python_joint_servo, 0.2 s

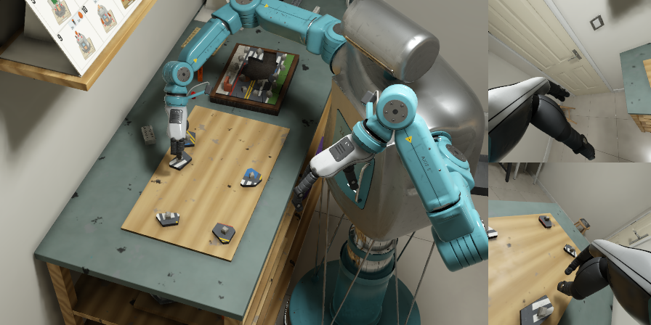R joints 97 64 -111 92 -60 42 127, 495 -301 107, 0 0 -100, 45 89 0, 9, tips 15 30 124, 15 64 125, 6 44 74. L joints 130 59 -62 105 95 -115 46, 387 310 533, 0 0 -100, -100 0 0, 96, tips 15 12 123, 21 -106 124, 4 -106 125. Torso joints 329. Base. Camera 865 1055 1509, -27 -64 -72, -93 37 2
right.servo_j([1.692, 1.109, -1.937, 1.601, -1.043, 0.737, 2.223])
right.gripper.move(0.009)
right.move_thumb(0.015, 0.030, 0.124)
right.move_index(0.015, 0.064, 0.125)
right.move_middle(0.006, 0.044, 0.074)
left.servo_j([2.262, 1.035, -1.079, 1.828, 1.657, -2.003, 0.803])
left.gripper.move(0.096)
left.move_thumb(0.015, 0.012, 0.123)
left.move_index(0.021, -0.106, 0.124)
left.move_middle(0.004, -0.106, 0.125)
torso.move(0.329)
base.move(0.000, 0.000, 0.000)

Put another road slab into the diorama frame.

right.servo_j([1.642, 0.919, -1.911, 1.475, -1.022, 0.717, 2.224])
right.gripper.move(0.013)
right.move_thumb(0.015, 0.026, 0.124)
right.move_index(0.015, 0.066, 0.125)
left.servo_j([2.262, 1.035, -1.079, 1.828, 1.658, -2.003, 0.803])
